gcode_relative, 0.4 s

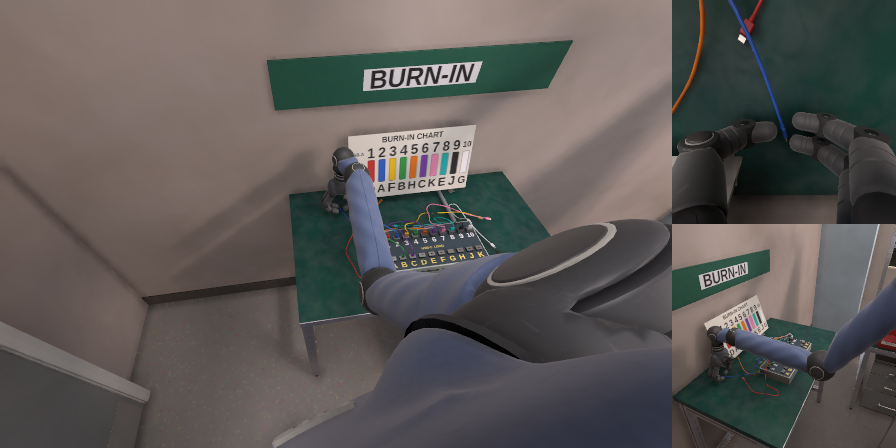R 812 -556 12, 0 3 -100, 46 89 3, 16, tips 0 -20 159, 15 19 160, -15 18 161. Base. Head -35 50. Camera 120 -51 952, 52 -36 -77, -57 -82 0

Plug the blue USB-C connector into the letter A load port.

G91 G1 X0.5 Y-0.2 Z-7.5 A0.0 B0.0 C0.0 S15.6
